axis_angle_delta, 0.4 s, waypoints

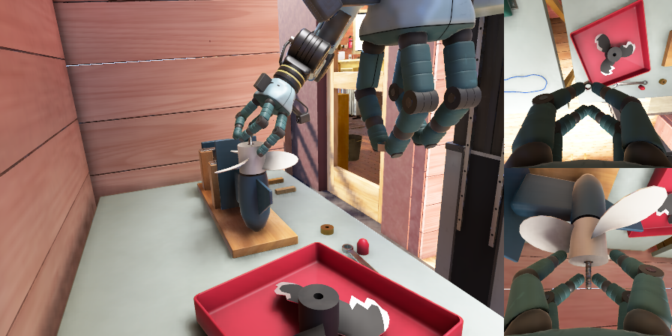R 433 -103 215, 68 12 -73, -18 98 0, 59, tips 19 -37 131, 19 38 132, -19 13 126, -19 -13 126. L 392 287 286, 0 0 -100, -10 -100 0, 6, tips 19 11 131, 19 -11 130, -19 -5 128, -19 5 128. Base. Camera 605 536 355, -26 -92 -29, -96 29 -7

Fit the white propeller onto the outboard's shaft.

right position: -1.8 -0.2 4.6; gripper: 6.6; thumb: 0.0 -0.5 0.0; index: 0.0 0.3 0.0; middle: 0.0 2.7 0.5; ring: 0.0 -2.7 0.5
left position: 0.0 0.0 0.0; gripper: 0.0; thumb: -0.1 -1.8 -0.9; index: 0.2 2.8 -1.6; middle: 0.0 1.9 -1.1; ring: 0.0 -1.8 -1.1
base: 0.0 0.0 0.0
